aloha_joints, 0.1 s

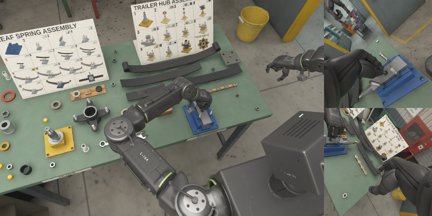R joints 111 85 -99 123 89 -63 14, 452 -310 232, 0 0 -100, 91 42 0, 26, tips 13 12 104, 13 66 105, 6 36 62, -8 34 55, -18 33 50. L joints 79 31 -89 101 99 -51 -29, 455 -21 97, -2 -5 -100, 2 100 -5, 0, tips 12 -36 105, 20 -46 106, 5 -48 105, -8 -34 53, -18 -33 48. Torso joints 705. Base. Camera 41 324 988, 45 -17 -88, -30 -95 3
[1.376, 0.550, -1.559, 1.754, 1.727, -0.890, -0.509, 0.00, 0.012, -0.036, 0.105, 0.020, -0.046, 0.106, 0.005, -0.048, 0.105, -0.008, -0.034, 0.053, -0.018, -0.033, 0.048, 1.936, 1.490, -1.728, 2.142, 1.549, -1.097, 0.249, 0.33, 0.013, 0.012, 0.104, 0.013, 0.066, 0.105, 0.006, 0.036, 0.062, -0.008, 0.034, 0.055, -0.018, 0.033, 0.050, 0.705, 0.000, 0.000, 0.000]

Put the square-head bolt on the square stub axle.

[1.376, 0.549, -1.559, 1.753, 1.729, -0.891, -0.509, 0.00, 0.013, -0.038, 0.104, 0.020, -0.045, 0.105, 0.005, -0.047, 0.105, -0.008, -0.034, 0.053, -0.018, -0.034, 0.047, 1.936, 1.491, -1.728, 2.142, 1.549, -1.097, 0.249, 0.33, 0.013, 0.012, 0.104, 0.013, 0.066, 0.105, 0.006, 0.036, 0.062, -0.008, 0.034, 0.054, -0.018, 0.033, 0.050, 0.705, 0.000, 0.000, 0.000]
